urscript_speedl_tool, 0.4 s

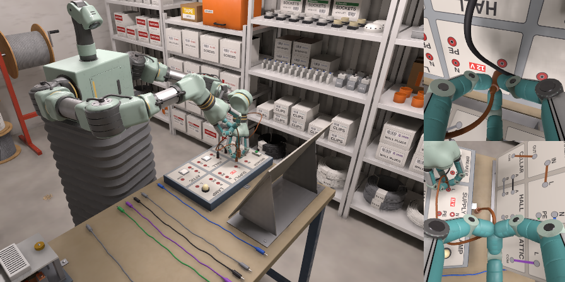R 71 534 1001, 58 77 28, 43 0 -90, 0, tips 0 -9 134, 6 4 134, -6 4 134. L 100 746 1149, -7 95 -31, 12 31 94, 7, tips 0 12 144, 11 -6 143, -10 -5 143. Base. Camera 841, -1 50 86, 100 1 0

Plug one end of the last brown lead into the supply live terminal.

speedl(in_tool([0.000, 0.000, 0.000, 0.00, 0.00, 0.00]), a=5) # right
rq_move(255) # right
set_thumb([0.000, 0.000, 0.000]) # right
set_index([0.000, 0.000, 0.000]) # right
set_middle([0.000, 0.000, 0.000]) # right
speedl(in_tool([0.000, 0.000, 0.000, 0.00, 0.00, 0.00]), a=5) # left
rq_move(255) # left
set_thumb([0.000, 0.000, 0.000]) # left
set_index([0.000, 0.000, 0.000]) # left
set_middle([0.000, 0.000, 0.000]) # left
set_base([0.000, 0.000, 0.000])
